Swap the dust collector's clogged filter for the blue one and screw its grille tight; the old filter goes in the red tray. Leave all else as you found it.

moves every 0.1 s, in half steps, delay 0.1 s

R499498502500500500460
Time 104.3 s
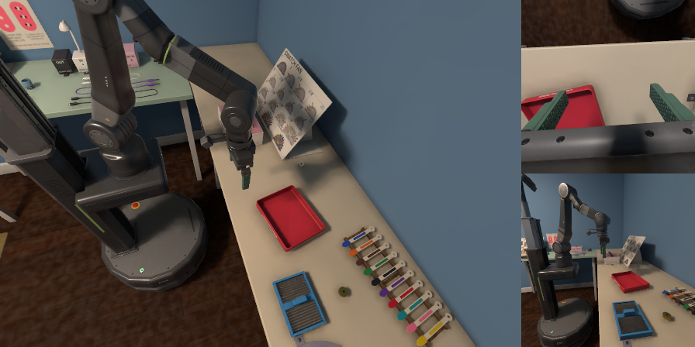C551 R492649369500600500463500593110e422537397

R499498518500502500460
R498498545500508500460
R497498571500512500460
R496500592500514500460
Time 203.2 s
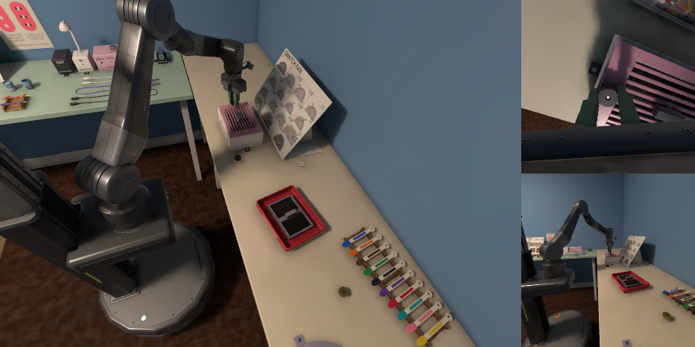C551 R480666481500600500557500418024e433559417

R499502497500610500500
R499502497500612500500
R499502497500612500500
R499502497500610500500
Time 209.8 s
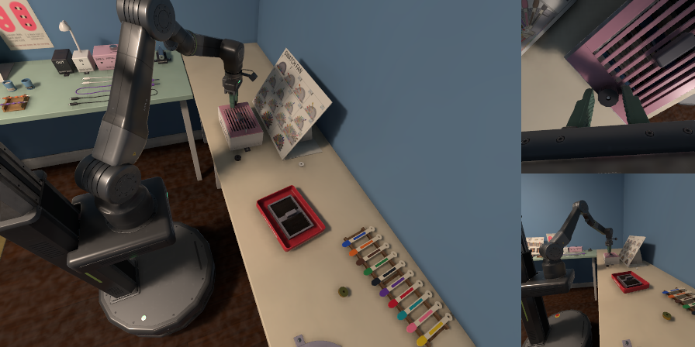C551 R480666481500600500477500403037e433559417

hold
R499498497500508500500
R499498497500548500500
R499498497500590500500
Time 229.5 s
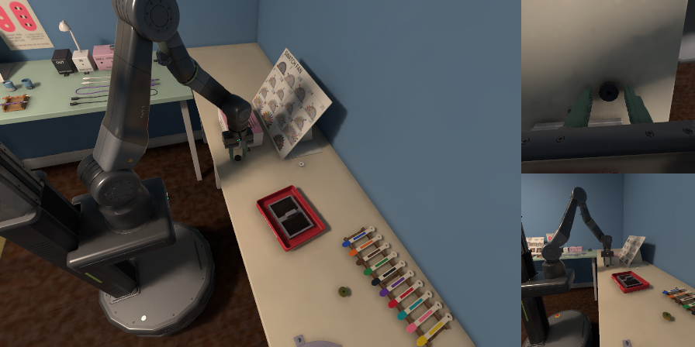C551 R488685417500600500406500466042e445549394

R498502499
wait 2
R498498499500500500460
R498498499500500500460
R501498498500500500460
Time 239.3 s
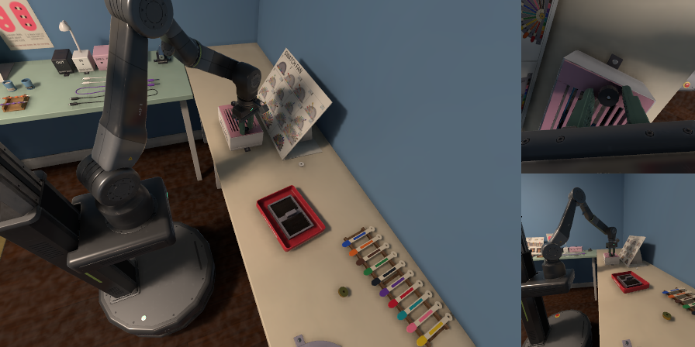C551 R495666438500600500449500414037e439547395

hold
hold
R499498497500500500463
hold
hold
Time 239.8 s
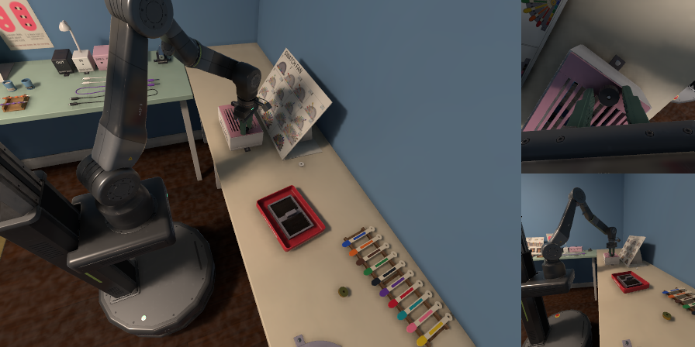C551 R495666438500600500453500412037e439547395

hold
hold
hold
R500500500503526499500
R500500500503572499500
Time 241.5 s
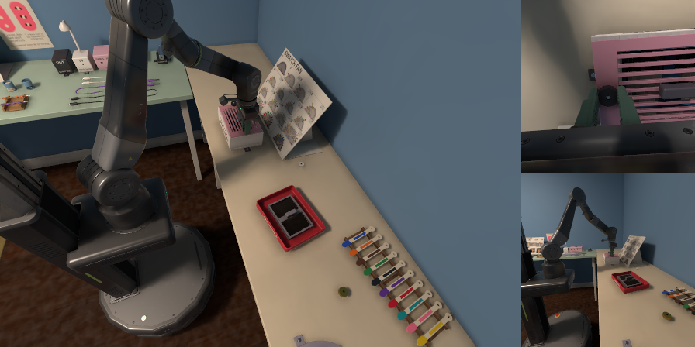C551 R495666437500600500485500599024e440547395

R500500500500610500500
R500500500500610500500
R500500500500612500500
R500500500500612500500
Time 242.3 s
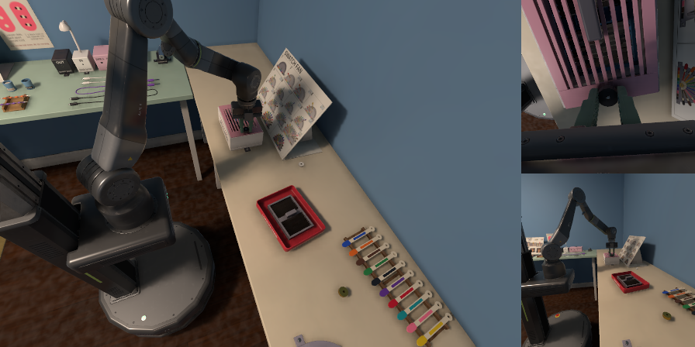C551 R495666437500600500600500501024e439547395

R500500500500586500500
R500500500500540500500
R500500500500510500500
hold
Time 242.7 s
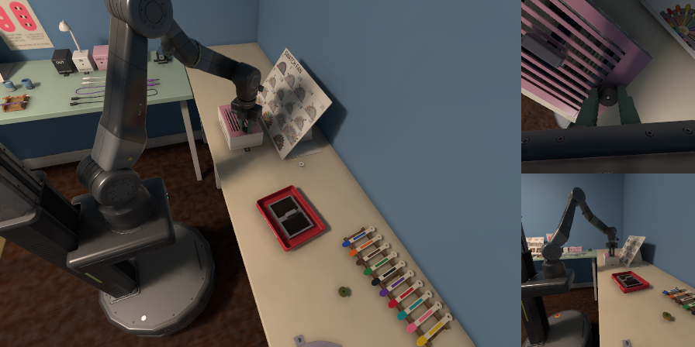C551 R495666437500600500588500453024e439547395

hold
R500500500500500500513
hold
hold
hold
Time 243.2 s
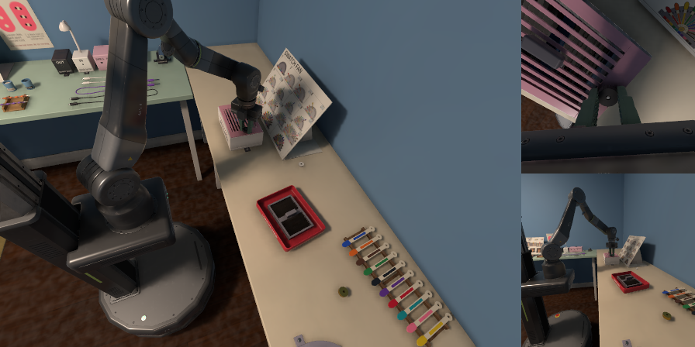C551 R495666437500600500588500452034e439547395

hold
hold
R497498496500474500500
R497498496500428500500
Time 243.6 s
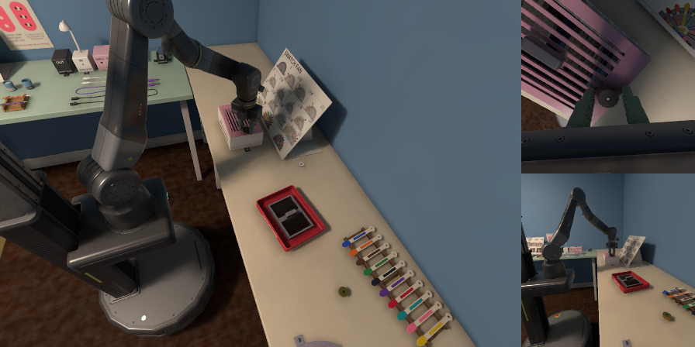C551 R495666438500600500589500455037e440547395

R499498497500398500500
R499498497500390500500
R498498499500390500500
R498498499500388500500
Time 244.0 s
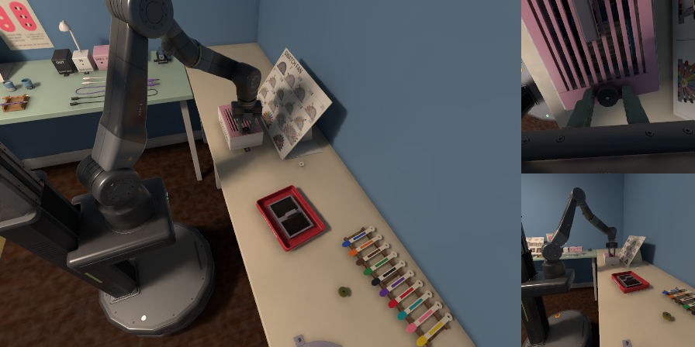C551 R495666437500600500592500539037e439547395

R499498497500388500500
R499498497500388500500
R499498497500388500500
R498498499500390500500
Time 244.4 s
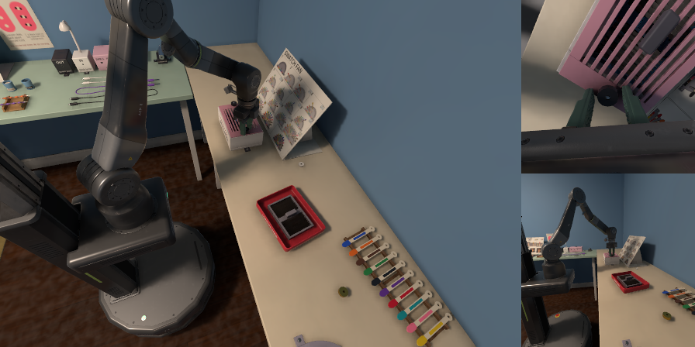C551 R495666437500600500541500591037e439547395

R498498499500390500500
R498498499500388500500
R499498497500388500500
R499500497500388500500
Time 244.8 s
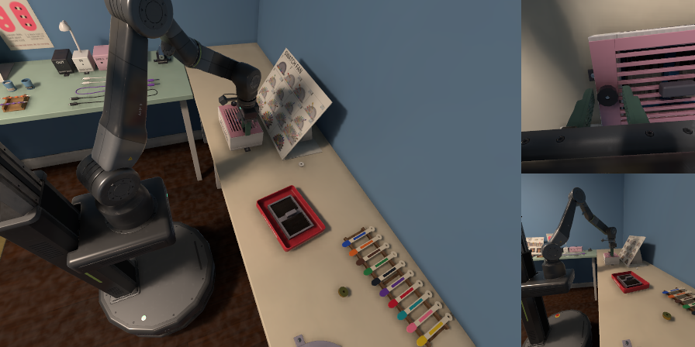C551 R495666438500600500448500586037e439547395

R499500497500388500500
R498498499500388500500
R498498499500390500500
R499498497500390500500
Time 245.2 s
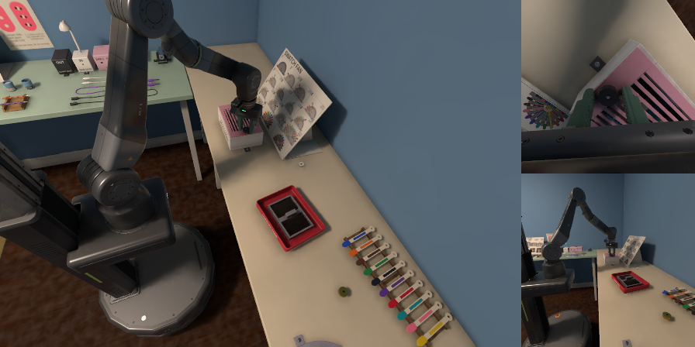C551 R495666438500600500401500517037e440547395

R499498497500388500500
R499498497500388500500
R498498499500388500500
R498500499500388500500
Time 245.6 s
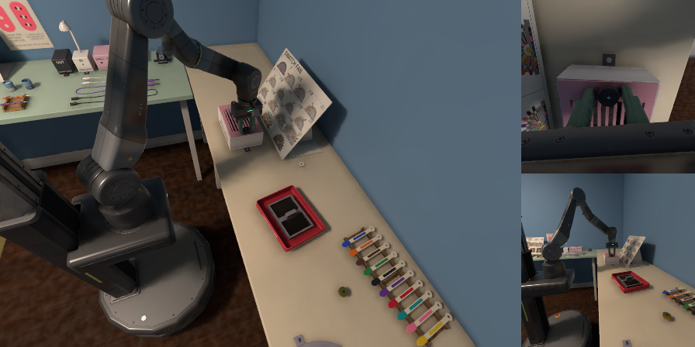C551 R495666437500600500416500445037e440547395

R499500497501414498500
R499498497501460498500
hold
R498498499500500500500
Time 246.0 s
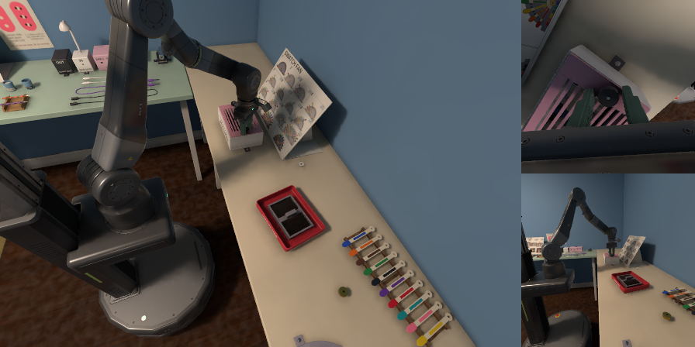C551 R495666437500600500453500412037e440547395

hold
R499498497500500500463
hold
hold
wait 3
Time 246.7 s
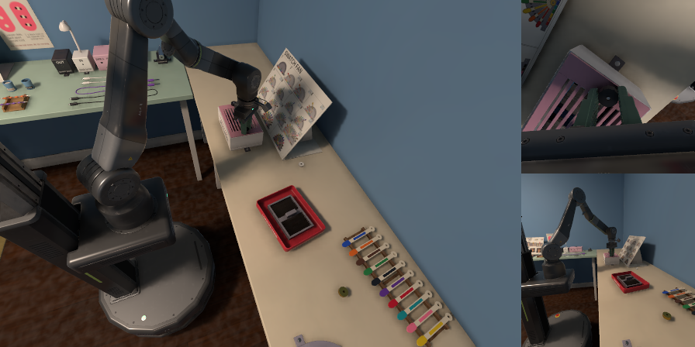C551 R495666437500600500453500412024e440547395

R498498499500526500500
R498498499500572500500
R498500499500602500500
R498500499500610500500
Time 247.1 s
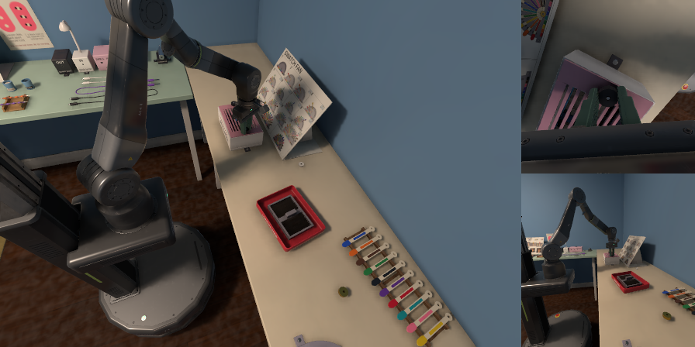C551 R495666437500600500432500427024e440547395

R498500499500612500500
R500500500500612500500
R500500500500612500500
R500500500501612498500
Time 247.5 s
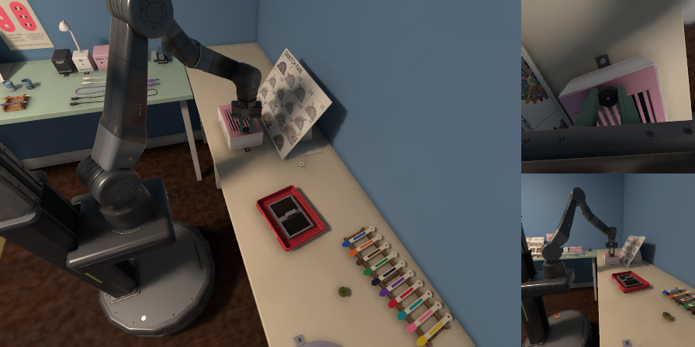C551 R495666437500600500400500503024e440547395

R500500500501610498500
R500500500500610500500
R500500500500612500500
R500500500500612500500
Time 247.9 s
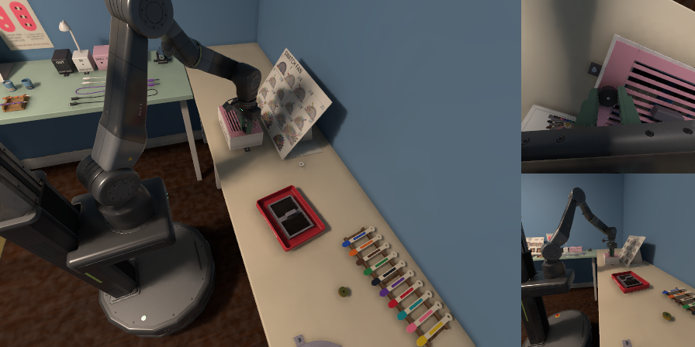C551 R495666437500600500445500584024e440547395

R500500500500612500500
R500500500500612500500
R501500498500612500500
R501500498500612500500
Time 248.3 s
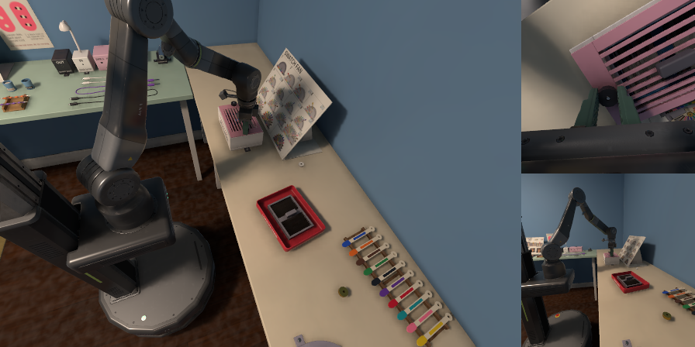C551 R495666437500600500527500596024e440547395

R501500498500612500500
R501500498500610500500
R501500498500610500500
R501500498500612500500
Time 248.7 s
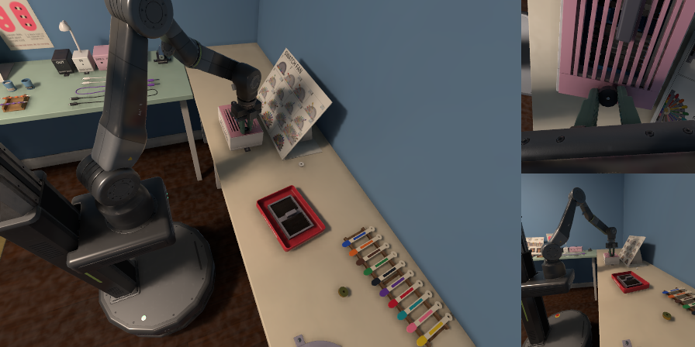C551 R495666437500600500590500543024e440547395

R499500497500612500500
R499500497500612500500
R499500497500586500500
R499500497500540500500
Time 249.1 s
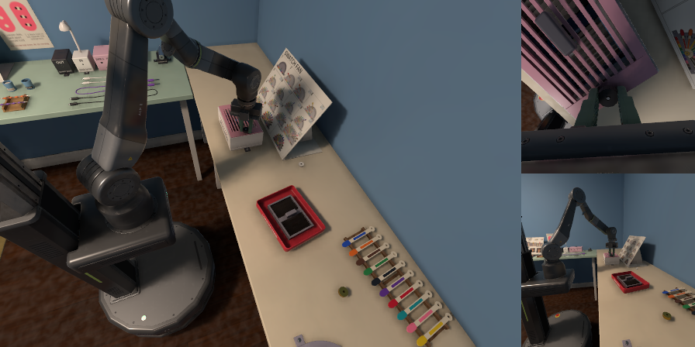C551 R495666437500600500592500462024e440547395

R499500497500510500500
hold
hold
R499500497500500500513
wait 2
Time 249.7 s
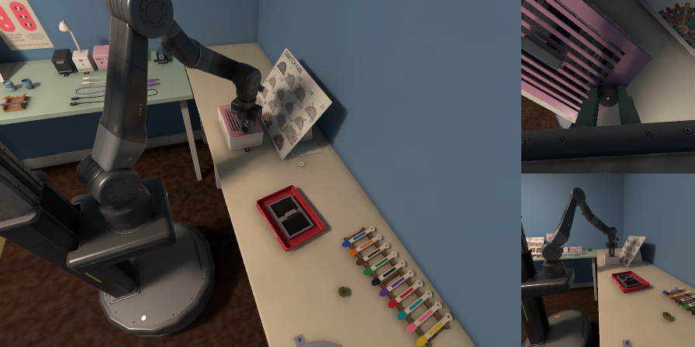C551 R495666437500600500588500453024e440547395

hold
hold
hold
R498498499500474500500
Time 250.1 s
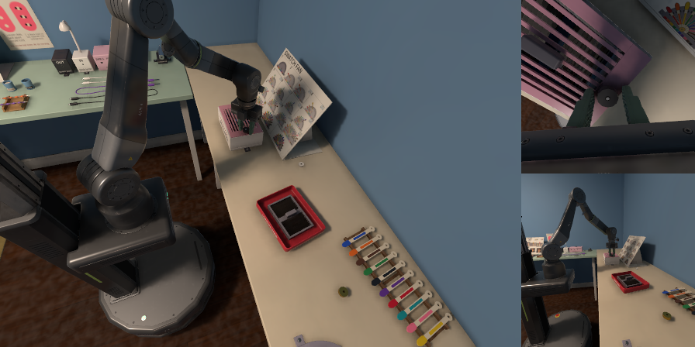C551 R495667437500600500588500453037e440547395

R498498499500428500500
R498498499500398500500
R499498497500390500500
R499498497500390500500
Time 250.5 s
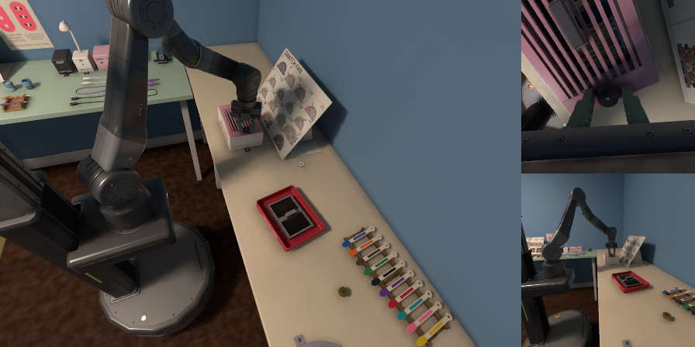C551 R495667437500600500598500519037e440547395

R499498497500388500500
R498498499500388500500
R498498499500388500500
R498498499500388500500
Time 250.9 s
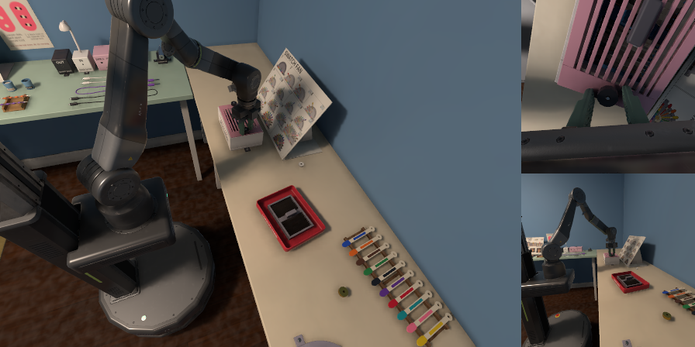C551 R495667437500600500559500581037e440547395

R499498497500390500500
R499498497500390500500
R499498497500388500500
R499498497500388500500
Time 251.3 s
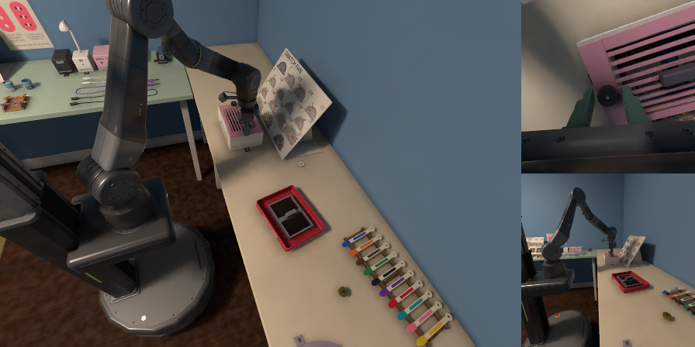C551 R495666437500600500468500595037e440547395

R498498499500388500500
R498498499500388500500
R499498497500390500500
R499498497500390500500
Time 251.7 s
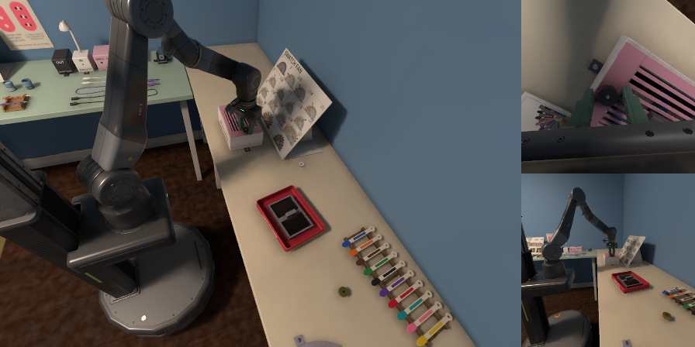C551 R495666437500600500407500538037e440547395

R498498499500388500500
R498500499500388500500
R499500497500388500500
R499498497500388500500
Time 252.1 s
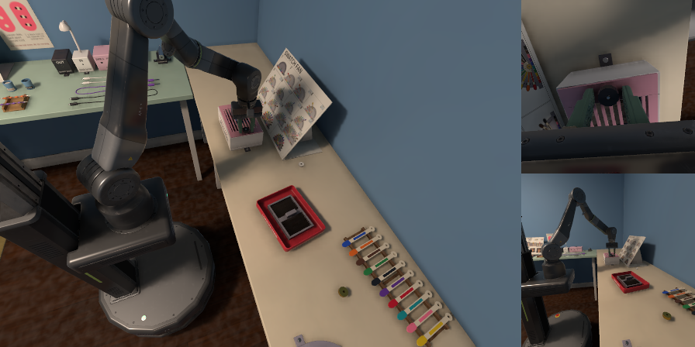C551 R495667437500600500411500454037e440547395

R499498497500388500500
R498498499500414500500
R498498499501460498500
hold
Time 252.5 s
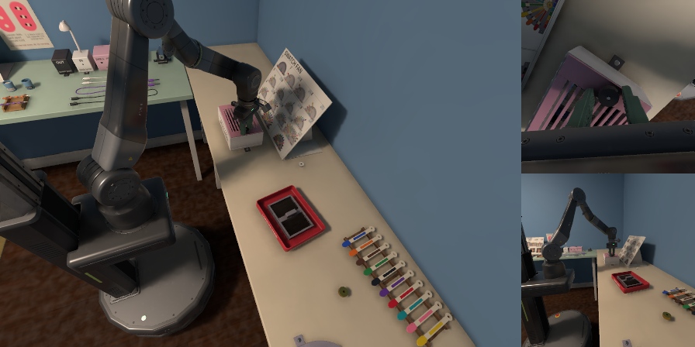C551 R495666438500600500453500412037e440547395

R499498497500500500500
hold
hold
R499498497500500500463
hold
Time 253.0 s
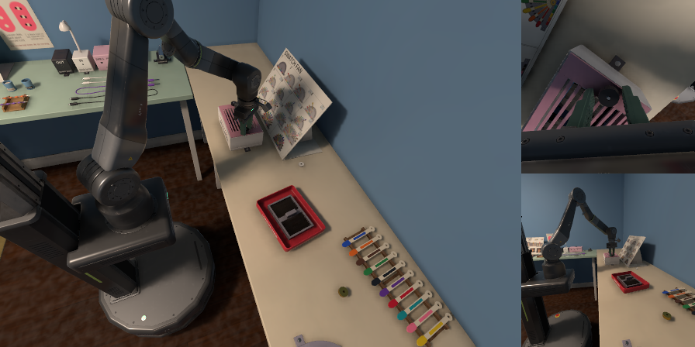C551 R495666437500600500453500412037e440547395

hold
hold
R498500499
hold
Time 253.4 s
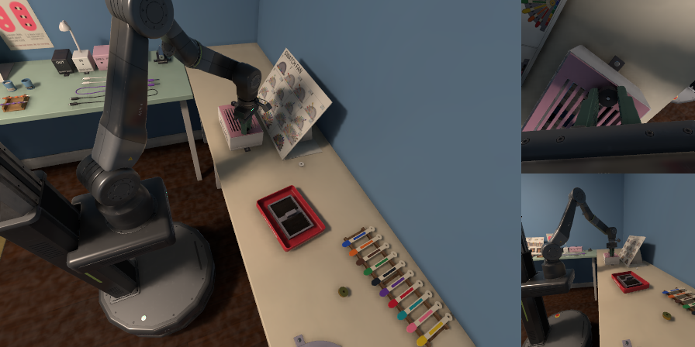C551 R495666437500600500453500412024e440547395

R498500499501526498500
R498500499501572498500
R498500499501604498500
R498500499501612498500
